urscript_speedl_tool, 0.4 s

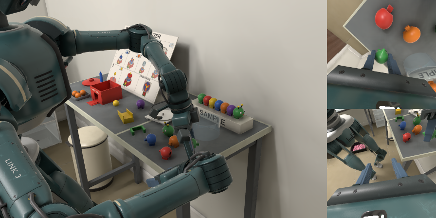R -31 493 638, -51 54 67, 79 -1 61, 56. L 58 525 839, 22 98 -4, 18 0 98, 33. Base. Camera 574, -2 43 90, 100 5 0

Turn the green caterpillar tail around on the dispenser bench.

speedl(in_tool([0.000, 0.000, 0.000, 0.00, 0.00, 0.00]), a=5) # right
rq_move(124) # right
speedl(in_tool([0.017, -0.023, -0.009, -0.22, 0.01, -1.01]), a=5) # left
rq_move(254) # left
set_base([0.000, 0.000, 0.000])
